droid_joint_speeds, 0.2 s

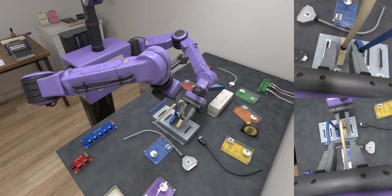R joints 127 28 74 70 113 96 -74, 558 -53 301, 3 53 -85, 100 -6 0, 30. L joints 110 37 63 83 135 66 -91, 567 64 96, -5 -72 -69, -100 7 1, 30. Torso joints 619. Base. Camera 768 -433 681, -49 56 -67, 76 65 -1

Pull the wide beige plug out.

[0.00, 0.00, 0.00, 0.00, 0.00, 0.00, 0.00, 0.68, -0.06, -0.05, 0.01, 0.00, 0.01, -0.08, 0.03, 0.68, 0.000, 0.000, 0.000, 0.00]
